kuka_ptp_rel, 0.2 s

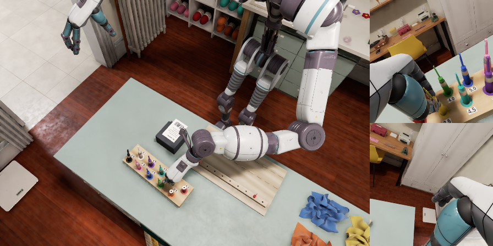R joints 95 46 -50 97 57 -104 47, 749 -292 586, 0 0 -100, 98 -20 0, 119, tips 21 -13 152, 30 130 154, 6 130 155. L joints 54 32 -49 92 25 -67 53, 804 143 116, 8 -12 -99, -99 -11 -7, 0, tips 24 -46 153, 24 -73 154, 9 -56 79. Torso joints 550. Base. Camera 1027 415 1242, -35 -33 -87, -70 72 1

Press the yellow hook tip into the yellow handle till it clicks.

L: PTP_REL {A1 -0.21, A2 0.06, A3 0.07, A4 0.04, A5 -0.16, A6 0.41, A7 0.07}
